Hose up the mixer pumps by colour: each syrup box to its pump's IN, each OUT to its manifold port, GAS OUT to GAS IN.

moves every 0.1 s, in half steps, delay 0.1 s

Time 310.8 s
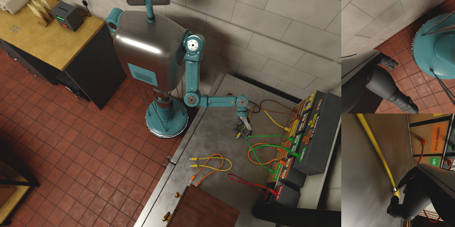C567 R587804339458577452575500434012t517528607i518566607m506543574e517771389 L419906502472566430487425435096t515512623i521394624m504394625e411788501

R502506501
hold
R500504500
Rt501500500
Ri500500501
Rt501503500i500498501
Rt501505500i500496500
Ri501495500
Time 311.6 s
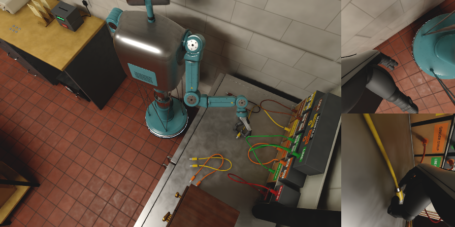C567 R587805339459578452575499434010t517529606i518565608m506543574e517771389 L419906502472566430487425435096t515512623i521394624m504394625e411788501

Ri501495500
Ri500496500
Rt500501500i500498500
Rt500500499i500498499
Rt501505497i501493497m500500497
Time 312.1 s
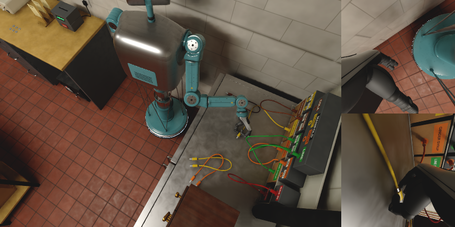C567 R587805339459578452575499434005t517533606i518561607m506543574e517771389 L419906502472566430487425435096t515512623i521394624m504394625e411788501

Rt502510495i502489494
Rt501511495i502489494m500500497
R499502502t501513495i502487494m500500497
R499496502m500500497
R500486500t502512494m500500497
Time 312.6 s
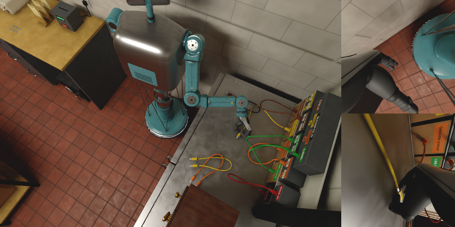C567 R587805339459578452575499434003t517534606i518560607m506543570e517771389 L419906502472566430487425435096t515512623i521394624m504394625e411788501

R500472500t501511494m500500497
R500462500t501507497i502492496m500500497
R500456500t500505498i501494497m500500497
R500456500m500500497
R500472500t500505497m500501498
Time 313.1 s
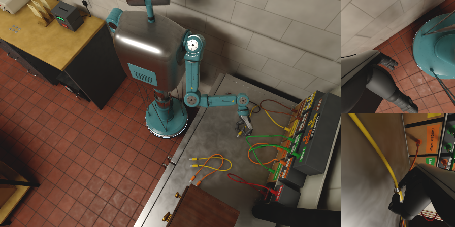C567 R587796339459578452575499434003t518533606i518560608m506544565e517769387 L419906502472566430487425435096t515512623i521394624m504394625e411788501

hold
R500498500
hold
hold
hold
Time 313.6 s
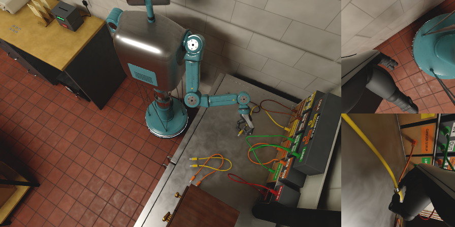C567 R587794339459578452575500434004t518533606i518560608m506544563e518769386 L419906502472566430487425435096t515512623i521394624m504394625e411788501

R498500503 B500498500
R494500505 B499496500
R491502508 B498494500
R486502512 B497492500
R482500517 B496489500
R481500518 B495488500
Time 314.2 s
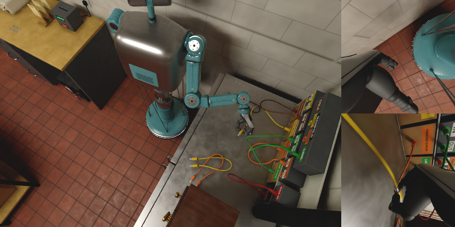C567 R586794339459578452575500434004t518533606i518560608m506544563e517770385 L422906500472566430487425435096t515512623i521394624m504394625e414788498

R480502517 B495487500
R478500519 B495486500
R477500520 B496486500
R479500521 B496487500
R480500520 B496487500
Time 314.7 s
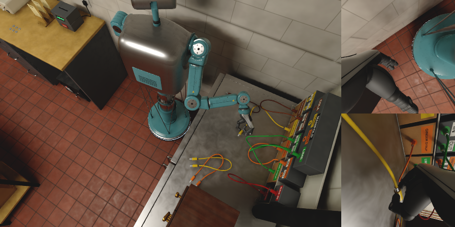C567 R587794339459578452575499434004t518533606i518560608m506544563e517771382 L428906495472566430487425435096t515512623i521394624m504394625e420788493

R481500516 B496488500
R483500512 B496491500
R489500512 B497493500
R490498510 B498495500
hold
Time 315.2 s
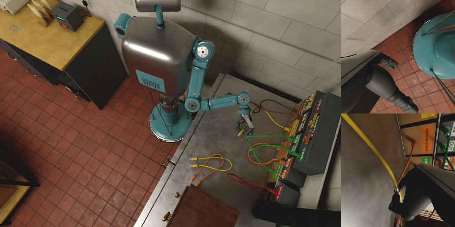C567 R587794339459578452575499434004t518533606i518560608m506544563e518772380 L432906491472566430487425435096t515512623i521394624m504394625e424788489

hold
hold
R504470515500488500500t500505498i502493496m500501499
R511440531501478498500
R515430539501470498500t500506498i502492496
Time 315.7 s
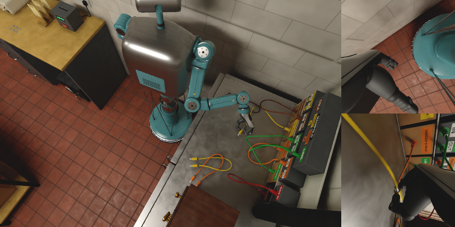C567 R587790341461578450579500438004t518533606i519559608m506545563e517770379 L432906490472566430487425435096t515512623i521394624m504394625e424788489

R520436540503464500500i501492496
R525444539502462501500t500508497i501491496
R530450540503464500500t501510496i501490495
R534456541503464500500t501509496
R536460542501462498500t501506498i501492496
